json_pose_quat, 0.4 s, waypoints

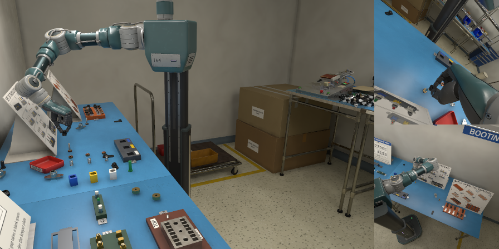R 348 -363 1001, 1 0 -100, -61 80 -1, 0, tips 15 37 124, 16 59 125, 7 45 63, -10 42 56, -22 42 51. Base. Camera 1287 464 1389, -91 -27 -30, -29 96 1
{"arm": {"position": [0.348, -0.363, 1.001], "rotation": [0.003, -0.320, 0.948, -0.002], "gripper": 0.000, "thumb": [0.015, 0.037, 0.124], "index": [0.016, 0.059, 0.125], "middle": [0.007, 0.045, 0.063], "ring": [-0.010, 0.042, 0.056], "little": [-0.022, 0.042, 0.051]}, "base": [0.000, 0.000, 0.000]}

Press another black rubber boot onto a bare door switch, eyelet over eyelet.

{"arm": {"position": [0.344, -0.364, 1.002], "rotation": [0.004, -0.320, 0.948, -0.002], "thumb": [0.016, 0.046, 0.121], "index": [0.017, 0.051, 0.122], "middle": [0.006, 0.044, 0.063], "little": [-0.021, 0.042, 0.051]}, "base": [-0.072, -0.011, 0.006]}
